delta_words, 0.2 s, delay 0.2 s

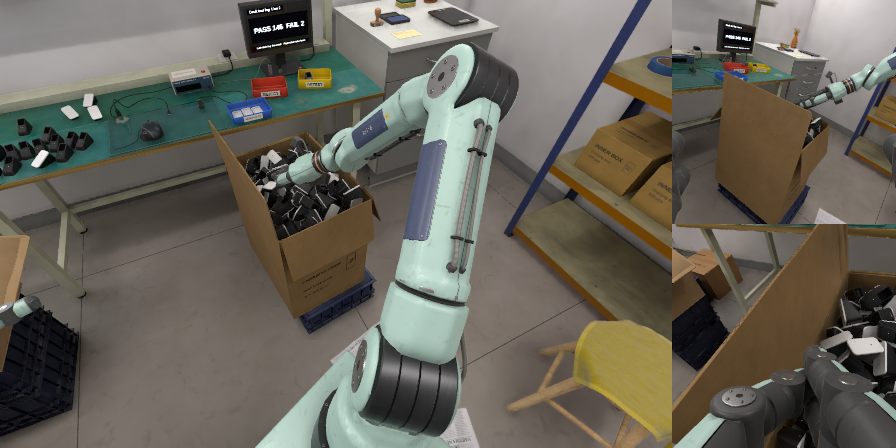R -173 648 736, -74 60 29, 53 26 81, 0, tips 0 19 174, 15 26 191, -15 26 192. L -528 468 266, 46 22 86, 87 -29 -39, 152, tips 0 92 177, 15 -91 178, -15 -91 178. Camera 1493, 0 75 66, 100 0 0

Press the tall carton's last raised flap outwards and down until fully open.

R left 52 up 3 away 37 tipnear 1 ccw 3t500525479i500495499m500495500 L right 0 tipaway 0
